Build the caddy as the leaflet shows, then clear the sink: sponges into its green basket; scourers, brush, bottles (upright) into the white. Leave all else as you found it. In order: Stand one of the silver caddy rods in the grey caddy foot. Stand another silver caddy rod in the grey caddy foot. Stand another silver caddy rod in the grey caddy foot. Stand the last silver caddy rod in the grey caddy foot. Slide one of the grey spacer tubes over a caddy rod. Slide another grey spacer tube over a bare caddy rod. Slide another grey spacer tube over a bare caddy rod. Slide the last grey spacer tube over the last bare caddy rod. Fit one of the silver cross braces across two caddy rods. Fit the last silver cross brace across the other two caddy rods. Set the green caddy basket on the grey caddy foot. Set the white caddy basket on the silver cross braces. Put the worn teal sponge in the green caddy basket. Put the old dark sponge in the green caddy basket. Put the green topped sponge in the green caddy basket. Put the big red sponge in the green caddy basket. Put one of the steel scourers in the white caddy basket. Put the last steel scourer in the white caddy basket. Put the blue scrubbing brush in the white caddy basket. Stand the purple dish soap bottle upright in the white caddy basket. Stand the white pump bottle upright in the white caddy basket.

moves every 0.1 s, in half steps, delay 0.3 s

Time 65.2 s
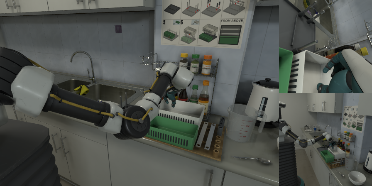C523 R541599456524593526444491583015t515526625i515568626m507543574r490540566l479539560e495572365

B496473515
R487492501500500498500 B498484509
hold
R492494500
hold
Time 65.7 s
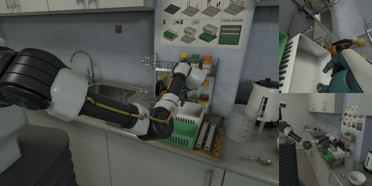C523 R552600458522594528439491579015t515526625i515568626m507543574r490540566l479539560e510572366

hold
hold
hold
hold
hold
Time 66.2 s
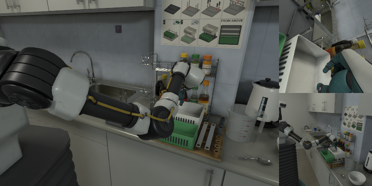C523 R551599459522593528438491578015t515526625i515568626m507543574r490540566l479539560e511572366

hold
hold
hold
Rt500498500i500502500m499500502
Rt500489502i500513502m499502516r500497507l500499502
